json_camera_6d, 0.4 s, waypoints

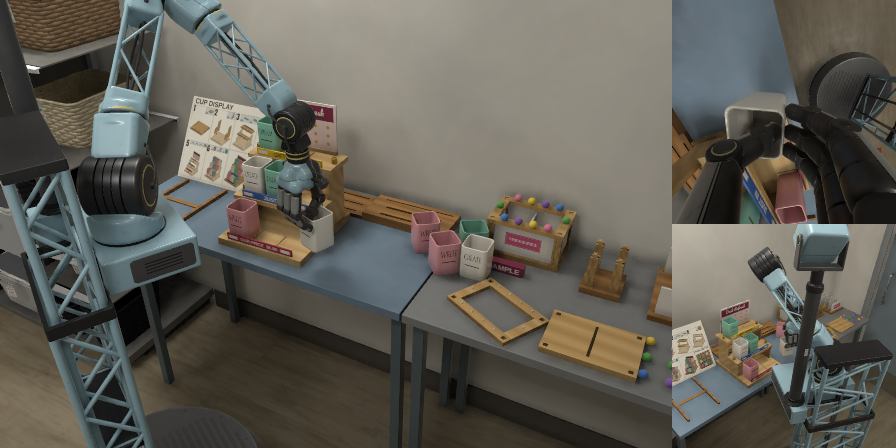R -83 -14 1633, 7 85 53, -76 38 -52, 0, tips 0 -14 175, 30 9 178, 0 8 178, -30 7 178. Base. Camera 1020, -3 -85 -52
{"arm": {"position": [-0.083, -0.014, 1.633], "rotation": [0.647, 0.366, -0.669, -0.760, 0.385, -0.524], "gripper": 0.000, "thumb": [0.000, -0.014, 0.175], "index": [0.030, 0.009, 0.178], "middle": [0.000, 0.008, 0.178], "ring": [-0.030, 0.007, 0.178]}, "base": [0.000, 0.000, 0.000]}

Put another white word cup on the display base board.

{"arm": {"position": [-0.213, -0.067, 1.721], "rotation": [0.854, 0.237, -0.464, -0.516, 0.503, -0.693], "gripper": 0.000, "thumb": [0.000, 0.009, 0.163], "index": [0.030, -0.003, 0.173], "middle": [0.000, -0.005, 0.172], "ring": [-0.030, -0.005, 0.172]}, "base": [0.000, 0.000, 0.000]}
